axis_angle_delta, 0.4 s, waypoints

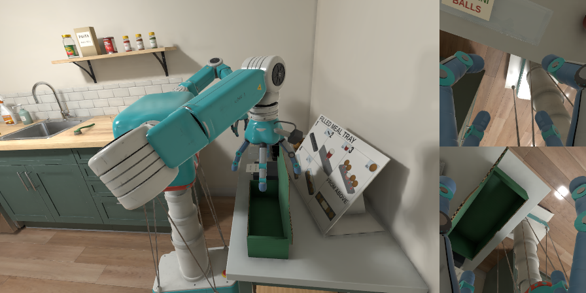R 335 -403 310, 0 0 -100, -97 26 0, 126, tips 0 -73 123, 72 0 123, 0 72 123, -72 0 123. L 340 249 151, 0 0 -100, 82 -57 0, 75, tips 0 44 123, 44 0 123, 0 -44 123, -44 0 123. Base. Camera 249 -848 584, -3 91 -42, 99 -2 -11

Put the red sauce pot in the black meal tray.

right position: 0.0 0.0 0.0; index: 0.0 0.0 0.0; ring: 0.0 0.0 0.0
left position: 0.0 0.0 0.0; gripper: 7.5; thumb: 0.0 0.0 0.0; index: 0.0 0.0 0.0; middle: 0.0 0.0 0.0; ring: 0.0 0.0 0.0
base: 1.2 0.7 -12.1
